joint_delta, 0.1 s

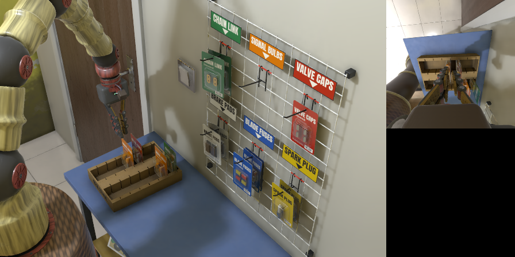R joints -54 34 33 78 -11 42 -38, 408 458 163, 4 -17 -98, 98 20 0, 9. Torso joints 407. Base. Camera 133 -851 1249, 29 71 -64, 92 -39 -1

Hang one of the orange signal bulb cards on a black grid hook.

R499509505497497489504508 B500500500
